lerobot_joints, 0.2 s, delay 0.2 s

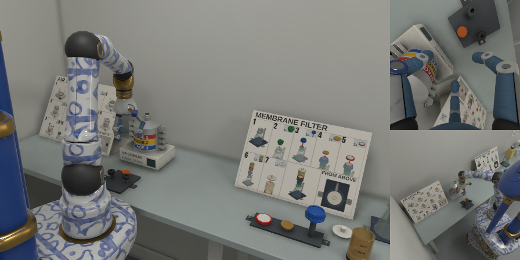R joints -43 11 -11 108 2 61 -101, 398 223 165, 1 0 -100, -67 74 0, 73, tips 0 -49 147, 36 21 147, -36 21 147. Torso joints 436. Base. Camera -411 -763 724, 72 58 -39, 64 -77 4
{"j1.pos": -43.3, "j2.pos": 11.4, "j3.pos": -11.1, "j4.pos": 107.6, "j5.pos": 2.4, "j6.pos": 60.7, "j7.pos": -101.2, "grip.pos": 51, "thumb_x.pos": 0.0, "thumb_y.pos": -49.3, "thumb_z.pos": 146.9, "index_x.pos": 36.2, "index_y.pos": 20.8, "index_z.pos": 146.8, "middle_x.pos": -36.3, "middle_y.pos": 20.7, "middle_z.pos": 146.7, "t1.pos": 436.4, "forward.pos": 0.0, "left.pos": 0.0, "turn_left.pos": 0.0}

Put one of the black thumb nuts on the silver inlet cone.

{"j1.pos": -46.6, "j2.pos": 9.0, "j3.pos": -8.5, "j4.pos": 124.4, "j5.pos": 1.8, "j6.pos": 46.6, "j7.pos": -94.3, "grip.pos": 33, "thumb_x.pos": 0.0, "thumb_y.pos": -31.3, "thumb_z.pos": 146.9, "index_x.pos": 26.2, "index_y.pos": 15.3, "index_z.pos": 146.8, "middle_x.pos": -25.8, "middle_y.pos": 15.2, "middle_z.pos": 146.7, "t1.pos": 436.4, "forward.pos": 0.0, "left.pos": 0.1, "turn_left.pos": 0.0}
